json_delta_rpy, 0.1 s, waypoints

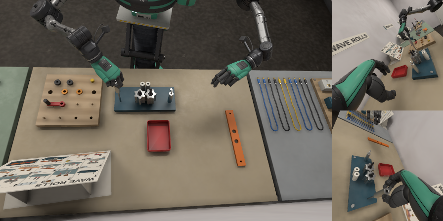R 477 -41 209, 0 0 -100, 46 89 1, 13, tips 14 31 124, 24 59 125, 6 59 125, -10 43 56, -22 42 51. L 403 400 215, 32 -38 -87, -55 67 -50, 53, tips 15 -13 124, 24 -81 126, 7 -80 126, -10 -40 66, -22 -39 60. Base. Camera 891 160 924, -41 3 -91, -13 99 9

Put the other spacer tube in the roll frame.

{"right": {"position": {"x": 0.3, "y": 0.2, "z": -23.0}, "rotation": {"roll": -0.5, "pitch": 0.4, "yaw": 0.1}, "grip": 0.01, "thumb": {"thumb_x": 2.5, "thumb_y": 17.5, "thumb_z": -5.3}, "index": {"index_x": -1.8, "index_y": -9.4, "index_z": -2.8}, "middle": {"middle_x": 0.7, "middle_y": -7.9, "middle_z": -3.7}, "ring": {"ring_x": 0.2, "ring_y": -0.5, "ring_z": 0.1}, "little": {"little_x": 0.6, "little_y": -0.5, "little_z": 0.8}}, "left": {"position": {"x": 0.0, "y": -0.3, "z": 0.3}, "grip": 0.56, "thumb": {"thumb_x": -0.1, "thumb_y": -0.1, "thumb_z": 0.0}, "middle": {"middle_x": 0.0, "middle_y": -0.1, "middle_z": 0.0}, "ring": {"ring_x": 0.0, "ring_y": 0.0, "ring_z": 0.1}, "little": {"little_x": 0.1, "little_y": 0.6, "little_z": 0.2}}, "base": {"forward": 0.0, "left": 0.3, "turn_left": 0.0}}
